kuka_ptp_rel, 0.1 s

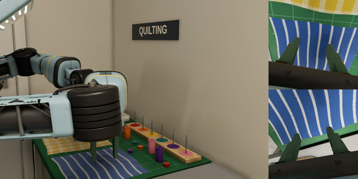R joints 134 50 -97 112 95 -88 -12, 491 -231 70, -1 -1 -100, 96 -27 -1, 55. L joints 140 3 -104 81 -73 80 -31, 516 -48 76, 0 0 -100, 96 -28 0, 56. Torso joints 279. Base. Camera 70 -943 418, 59 79 -17, 80 -60 0

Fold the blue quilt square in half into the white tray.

R: PTP_REL {A1 -0.44, A2 -0.27, A3 -0.03, A4 -0.44, A5 -0.54, A6 0.30, A7 -2.11}
R: GRIP(50.4)
L: PTP_REL {A1 -0.51, A2 -0.83, A3 -0.27, A4 -1.23, A5 -0.24, A6 -0.46, A7 1.57}
L: GRIP(50.5)
